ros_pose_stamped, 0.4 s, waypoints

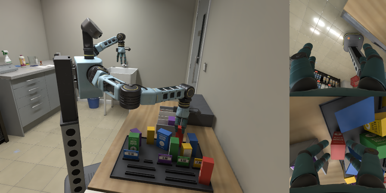R 459 -500 968, 0 -1 -100, -75 -66 0, 39, tips 19 -28 131, 19 27 131, -19 27 131, -19 -28 131. L 381 359 1221, 0 0 -100, 0 -100 0, 112, tips 19 66 131, 19 -66 131, -19 -66 131, -19 66 131. Base. Camera -73 -1109 1431, 41 85 -34, 90 -42 4
right_pose: {position: {x: 0.4594, y: -0.4998, z: 0.9684}, orientation: {x: 0.912, y: -0.410, z: 0.000, w: 0.003}}
right_gripper: {position: 0.0391}
right_thumb: {thumb_x: 0.0186, thumb_y: -0.0281, thumb_z: 0.1309}
right_index: {index_x: 0.0186, index_y: 0.0272, index_z: 0.1313}
right_middle: {middle_x: -0.0186, middle_y: 0.0275, middle_z: 0.1311}
right_ring: {ring_x: -0.0186, ring_y: -0.0278, ring_z: 0.1310}
left_pose: {position: {x: 0.3810, y: 0.3590, z: 1.2206}, orientation: {x: -1.000, y: 0.000, z: 0.001, w: 0.000}}
left_gripper: {position: 0.1117}
left_thumb: {thumb_x: 0.0186, thumb_y: 0.0661, thumb_z: 0.1310}
left_index: {index_x: 0.0186, index_y: -0.0661, index_z: 0.1311}
left_middle: {middle_x: -0.0186, middle_y: -0.0661, middle_z: 0.1310}
left_ring: {ring_x: -0.0186, ring_y: 0.0661, ring_z: 0.1310}
base: {forward: 0.0000, left: 0.0000, turn_left: 0.000}

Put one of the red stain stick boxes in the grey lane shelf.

right_pose: {position: {x: 0.4591, y: -0.4998, z: 0.9669}, orientation: {x: 0.912, y: -0.410, z: 0.001, w: 0.003}}
right_gripper: {position: 0.0138}
right_thumb: {thumb_x: 0.0186, thumb_y: -0.0203, thumb_z: 0.1309}
right_index: {index_x: 0.0186, index_y: 0.0192, index_z: 0.1309}
right_middle: {middle_x: -0.0186, middle_y: 0.0200, middle_z: 0.1308}
right_ring: {ring_x: -0.0186, ring_y: -0.0203, ring_z: 0.1307}
left_pose: {position: {x: 0.3807, y: 0.3591, z: 1.2207}, orientation: {x: -1.000, y: 0.000, z: 0.001, w: 0.000}}
base: {forward: 0.0001, left: 0.0001, turn_left: 0.000}
